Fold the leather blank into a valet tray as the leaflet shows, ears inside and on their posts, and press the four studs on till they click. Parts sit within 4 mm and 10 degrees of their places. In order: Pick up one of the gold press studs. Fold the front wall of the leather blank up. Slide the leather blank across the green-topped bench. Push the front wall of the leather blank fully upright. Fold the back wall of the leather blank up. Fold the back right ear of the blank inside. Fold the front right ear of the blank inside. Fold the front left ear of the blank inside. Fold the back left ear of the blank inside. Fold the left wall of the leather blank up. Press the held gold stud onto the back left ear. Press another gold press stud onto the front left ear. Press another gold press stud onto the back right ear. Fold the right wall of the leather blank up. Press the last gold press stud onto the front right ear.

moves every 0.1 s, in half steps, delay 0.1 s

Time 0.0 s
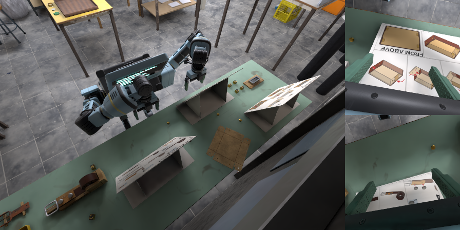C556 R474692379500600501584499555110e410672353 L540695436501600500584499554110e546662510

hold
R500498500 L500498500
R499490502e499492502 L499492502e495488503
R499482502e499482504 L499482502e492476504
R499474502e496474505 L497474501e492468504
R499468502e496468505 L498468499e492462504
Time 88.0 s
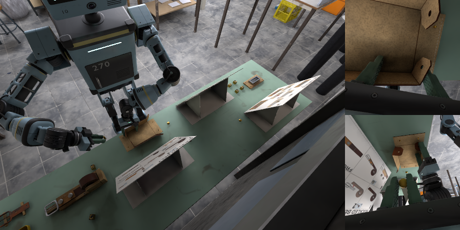C556 R421698343554576535438509578017e321661355 L443745376500597475414487450071e505669428

L517518499499476504500
L518518504499480504483
L518518508499486502500
L509516505499498504489
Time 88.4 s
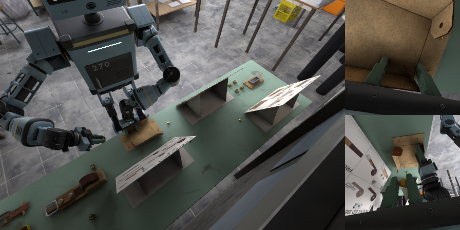C556 R421698343555576535438509578017e321661355 L445746376504597475424487436049e505670429

L508516509499518504500
L501516509496538505492
L502516513497548501500
L499516510500546500497
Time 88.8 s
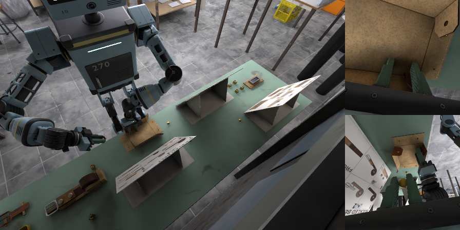C556 R421698343555576535438509578017e321661355 L447746378500597474417486446030e509669431

L500516506500528500500
L501516504499506502500
L503514499499482502500
L504512495501464503509
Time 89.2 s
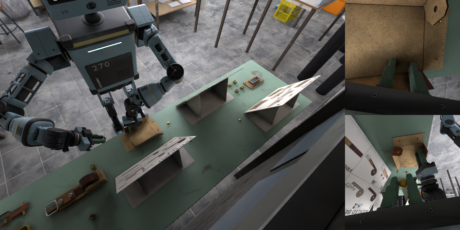C556 R421698343554576535438509578017e321661355 L446746379495596474408486465027e510667431

L503512490502456501500
L504512489503456499515
L497510489500474500500
L496508492497492501516
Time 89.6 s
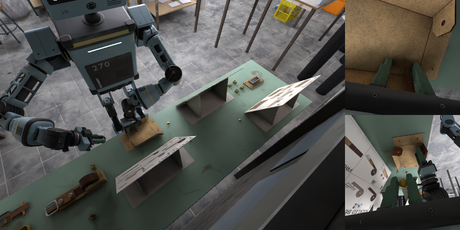C556 R421698343555576535438509578017e321661355 L446745377502597474421485440046e507670430

L490502491497504503500
L492500491499506502518
L489492488500506500500
L492482493501502496513
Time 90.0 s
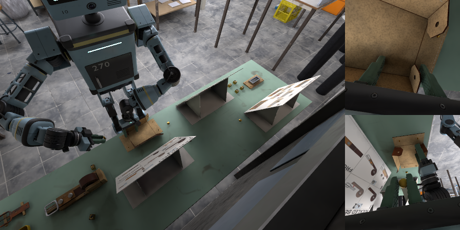C556 R421698343554576535438509578017e321661355 L443745375501596473422484439075e505670429

L493446502503498497500
L499422516503490499505e514456490
L515440530505478497500
L526474542508468496500
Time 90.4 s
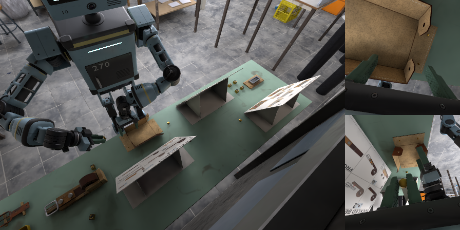C556 R421697343555576535438509578017e321661355 L442734375504597475423487437093e505664426

L530494543508464494500
L531502541508464494500
L530504543508464494500
L531504546508462496500
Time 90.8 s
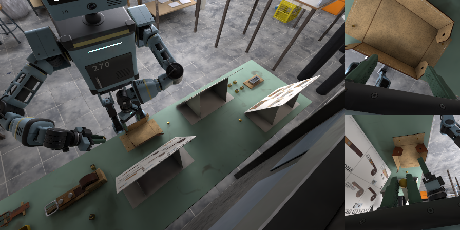C556 R421698343555576535438509578017e321661355 L449731384513598482441493419093e509663428

L530504543509462497500
L530504543510464495500
L530504543508464494500
L529502541508466494500
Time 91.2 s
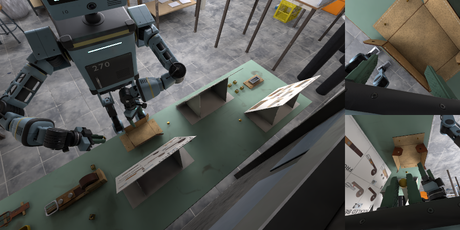C556 R421698343555576535438509578017e321661355 L455731394519598492466499406093e512666432

L517502525505480497500
hold
hold
L498500499
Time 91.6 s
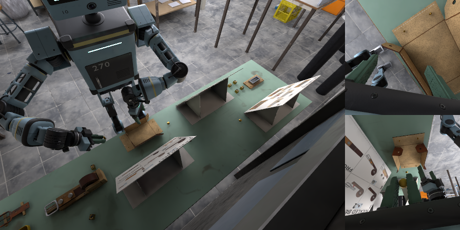C556 R421698343554576535438509578017e321661355 L459732400522598499482503402093e515667435

hold
hold
L502526501499500496500
L503550499500500494500
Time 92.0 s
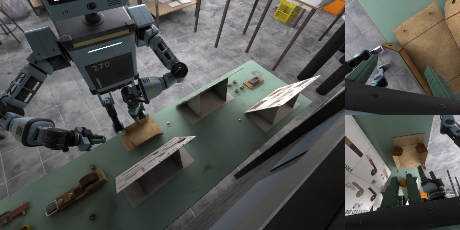C556 R421698343554576535438509578017e321661355 L459732400522597499482503402093e515667435

L503560499500502494500
L503556497498502493500
L501542498
L500526500
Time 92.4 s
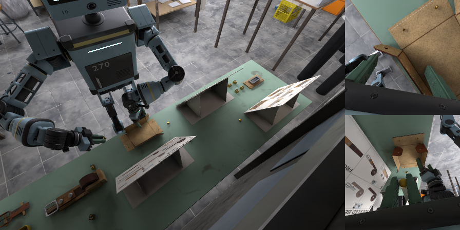C556 R421698343554576535438509578017e321661355 L460745399527596498481504402093e511673435

L501518503
L502516501500502500497
L507516498504518499500
L514512496509534499500e504482493
